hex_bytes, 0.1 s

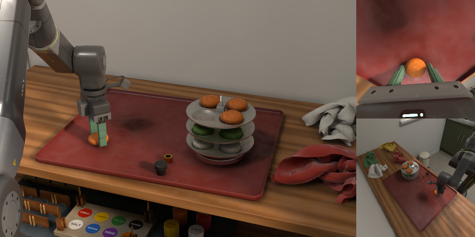R -227 677 1172, 0 100 0, 47 0 -89, 60. Base. Camera 702, 0 47 88, 100 1 0

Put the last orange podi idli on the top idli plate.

8008008008008008007AB800800800
